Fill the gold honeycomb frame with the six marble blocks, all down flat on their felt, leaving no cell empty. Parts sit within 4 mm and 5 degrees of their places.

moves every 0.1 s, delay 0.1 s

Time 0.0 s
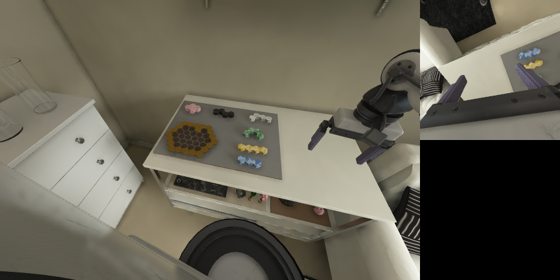C549 R588587314500600501409499541110e589547225

hold
B504502504
B516506513
B531511526
B544516537
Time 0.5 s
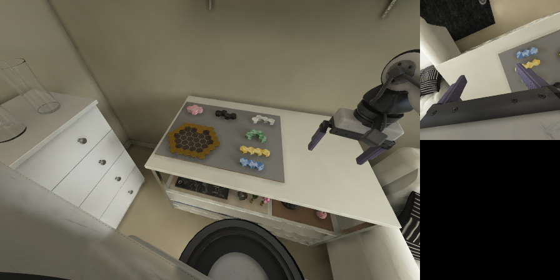C549 R588587314500600501409499541110e590547223

B552520544
B555522547
B552521545
B544517538
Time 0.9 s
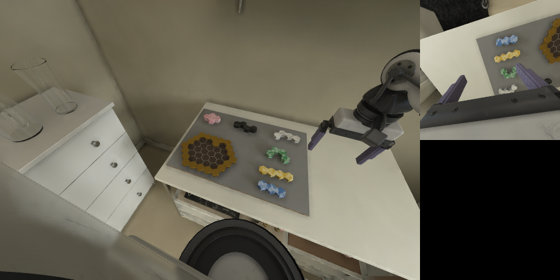C549 R588587314500600501409499541110e590547220

B531512527
B516506514
hold
hold
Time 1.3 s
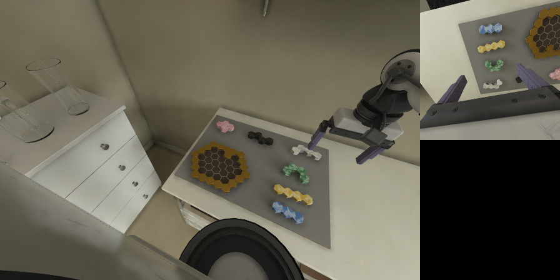C549 R588587314500600500409500541110e590547224

hold
hold
hold
hold
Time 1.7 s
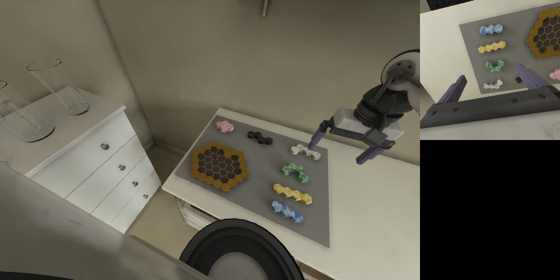C549 R588587314500600501409499541110e589547225

R500506503
R500514507500501500460
R500528513500502500460
R501540518500503500460
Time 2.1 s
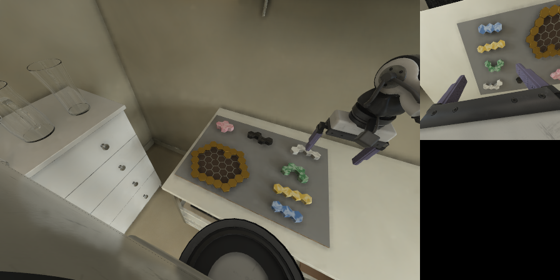C549 R588591316500600501409499542110e590548226

R501551523500504500500
R501557527500506500500
R501559528500506500460
R501557526500506499464
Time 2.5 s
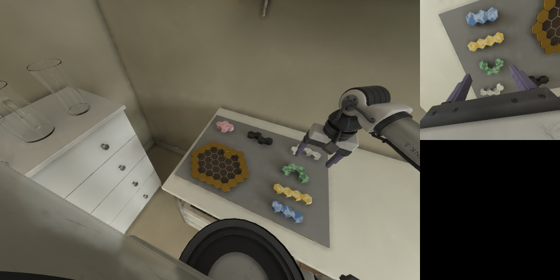C549 R589612326499600500412499548078e594556234

R500551521500505499500
R500542516
R500529509501502500500
R501518504
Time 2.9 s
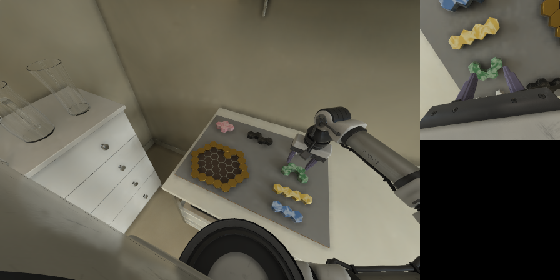C549 R589632334500600499415500553051e597566244

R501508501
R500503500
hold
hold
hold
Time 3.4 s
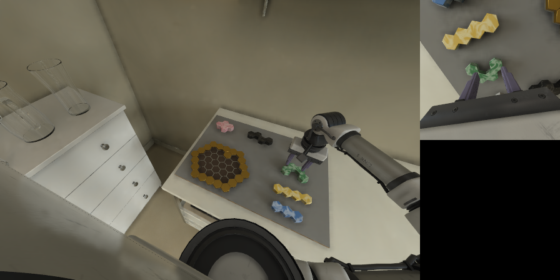C549 R589636334500600500416500554049e597569245

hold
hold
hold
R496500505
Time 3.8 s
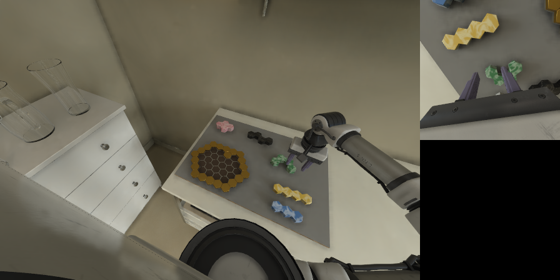C549 R589635334500600500416500554049e597569245

R492503510
R489514513
R489525513
R493526508
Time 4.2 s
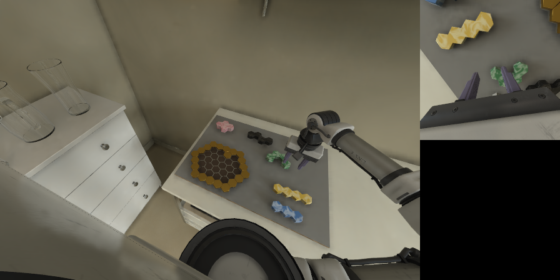C549 R587638338500600500416500554049e597570248

R497520503500501500500
R500516500
R500515500500500500500
R500512500
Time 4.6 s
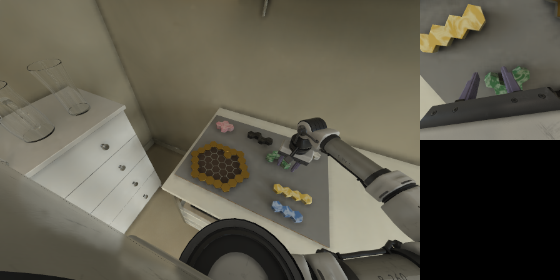C549 R585647340500600500417500555049e598574252

R500509500500500500460
R500505500500500500460
R500502500500500500460
R500501500500500500460
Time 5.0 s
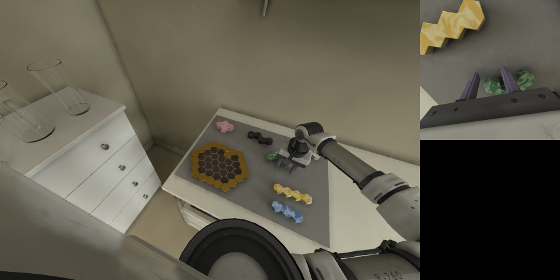C549 R585651340500600500416500555041e598576252

hold
hold
hold
hold
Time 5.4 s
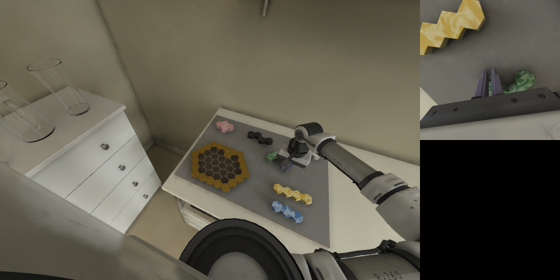C549 R585651340500600500416500555008e598576252

hold
hold
R500489500
R500478500500500500540
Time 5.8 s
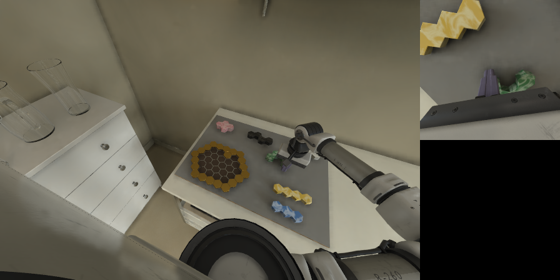C549 R585651340500600500416500555000e598576252

R500475500500500500540
R500481500500500500540
R500493500500500500540
R500503500500500500527
